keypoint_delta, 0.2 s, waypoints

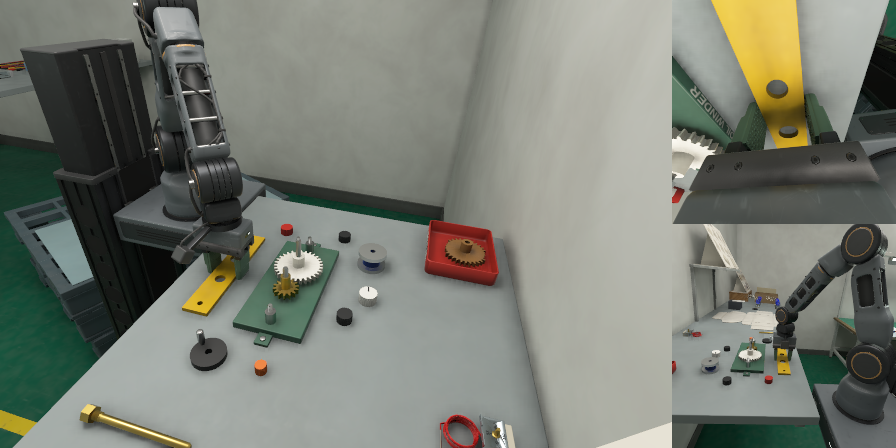R -189 469 577, 0 100 0, -97 0 25, 50. Base. Camera 482, 3 53 85, 100 -5 0

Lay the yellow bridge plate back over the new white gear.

R501495500489499502512499497 B500500500
